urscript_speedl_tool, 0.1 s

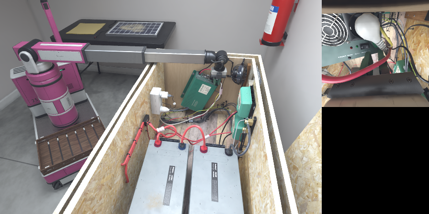R 336 780 1168, -4 100 5, 99 4 -10, 16. Camera 1138, -3 64 77, 100 5 0

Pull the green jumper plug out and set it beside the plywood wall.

speedl(in_tool([-0.019, -0.022, -0.011, 0.01, 0.00, -0.63]), a=5)
rq_move(209)
